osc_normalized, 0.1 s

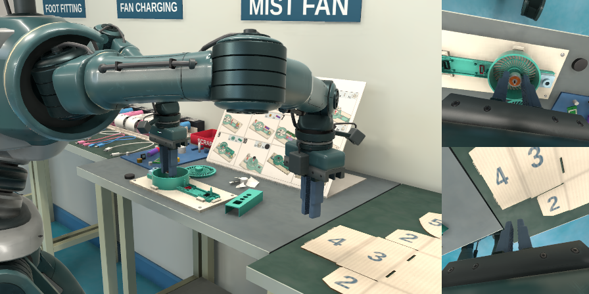R 439 -339 98, 0 0 -100, 3 -100 0, 10. L 362 143 47, 0 0 -100, -18 98 0, 24. Base. Camera -109 -980 452, 47 84 -27, 87 -49 0

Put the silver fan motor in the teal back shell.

[0.000, 0.000, 0.000, 0.000, 0.000, 0.000, 0.81, -0.004, -0.001, -0.005, 0.000, 0.000, 0.000, 1.00, 0.000, 0.000, 0.000]
